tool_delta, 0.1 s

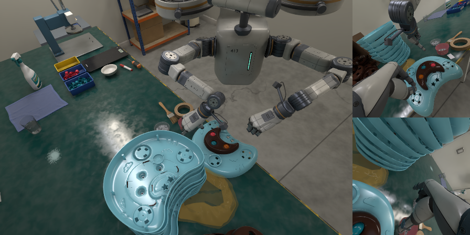R -9 772 591, -9 96 27, -92 2 -40, 72, tips 15 -12 123, 15 106 124, 6 43 74, -10 41 66, -22 39 60. L 252 733 558, -16 97 17, 95 11 28, 0, tips 15 -39 124, 17 -51 125, 6 -44 69, -10 -41 61, -21 -40 55. Camera 904, -7 74 66, 99 10 0

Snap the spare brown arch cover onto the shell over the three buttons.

R485524492500500500500t500501500i500501500m500500500r500500500l500500500 L513471529496496509500t500496499i500503499m500500500r500500500l500500500
